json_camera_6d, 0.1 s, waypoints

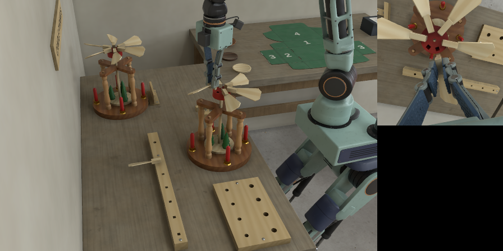R 73 -139 1238, 1 82 57, 66 42 -62, 11. Base. Camera 900, -1 -82 -58
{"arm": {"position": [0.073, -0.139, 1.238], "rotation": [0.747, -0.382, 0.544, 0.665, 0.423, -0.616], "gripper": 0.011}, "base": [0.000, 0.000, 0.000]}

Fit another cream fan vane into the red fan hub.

{"arm": {"position": [0.084, -0.139, 1.248], "rotation": [0.730, -0.398, 0.556, 0.684, 0.408, -0.605], "gripper": 0.000}, "base": [0.000, 0.001, 0.000]}
